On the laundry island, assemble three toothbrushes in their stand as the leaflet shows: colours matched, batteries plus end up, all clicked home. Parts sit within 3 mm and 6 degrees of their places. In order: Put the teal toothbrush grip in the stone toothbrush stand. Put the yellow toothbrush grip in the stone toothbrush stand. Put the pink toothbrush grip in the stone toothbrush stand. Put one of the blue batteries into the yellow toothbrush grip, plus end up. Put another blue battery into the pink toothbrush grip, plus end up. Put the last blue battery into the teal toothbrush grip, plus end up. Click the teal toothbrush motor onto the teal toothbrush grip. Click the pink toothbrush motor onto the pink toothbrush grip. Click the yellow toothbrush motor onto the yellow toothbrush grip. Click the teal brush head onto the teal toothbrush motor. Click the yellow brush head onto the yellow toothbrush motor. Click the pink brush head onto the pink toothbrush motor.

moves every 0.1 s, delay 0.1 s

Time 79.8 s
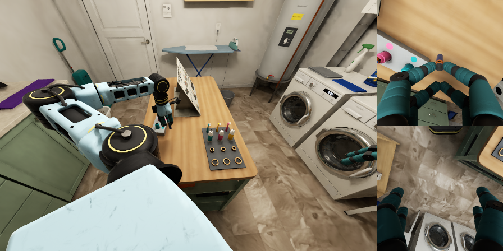C546 R619578280500600500449500586112t519434631i519566631m481566631r481434631e594534208 L466615370501600499548499412009t519511631i519487631m481494629r481506629e413551314 E559545

L451501529501501501500t500493497i501513495r500494497
L464507521i501512494m500505497
L477510513i501512495r500495498
L488508506i501512495
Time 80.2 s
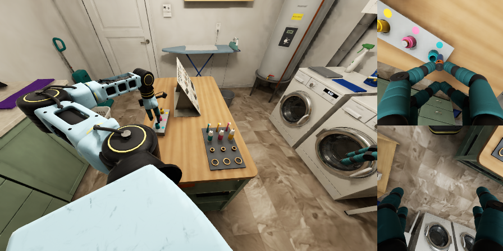C546 R619578280500600500449500586112t519434631i519566631m481566631r481434631e595534208 L451616380501600499547499412009t519511631i519486631m481494629r481506629e413552314 E559545

Li501514494m500507497r500494497
Lt499492497i501514494r500493497
Li501515494
L499499499i501515494
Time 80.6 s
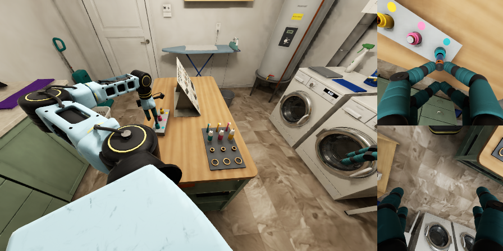C546 R619578280500600500449500586112t519434631i519566631m481566631r481434631e594534208 L449618381500600500547500412009t518511631i519487631m481494628r481506629e413552314 E559545

Lt500492497i501514494
L500501499501500500500
L500504498502500500500
L501507497503500500500
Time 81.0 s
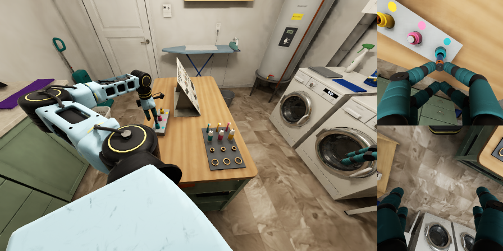C546 R619578280500600500449500586112t519434631i519566631m481566631r481434631e594534208 L449618381500600500547500412009t518512631i519487631m481494629r481506629e413552313 E559545

L500509497
L500512498
L500516499
L500519499
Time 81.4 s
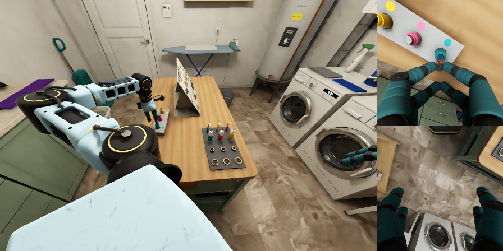C546 R619578280500600500449500586112t519434631i519566631m481566631r481434631e594534208 L449622381500600503547502412009t518512631i519487631m481494629r481506629e413552313 E559545

L500520499
L499518498
L499515498
L499510498
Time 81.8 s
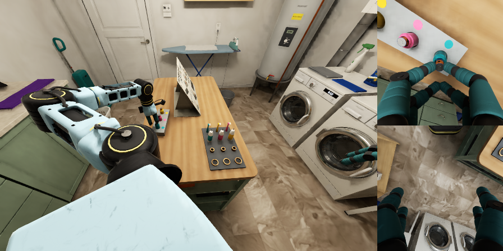C546 R619578280500600500449500586112t519434631i519566631m481566631r481434631e594534208 L449628381500600503547502412009t518512631i519487631m481494629r481506629e413553314 E559545

hold
hold
Li501513495
hold
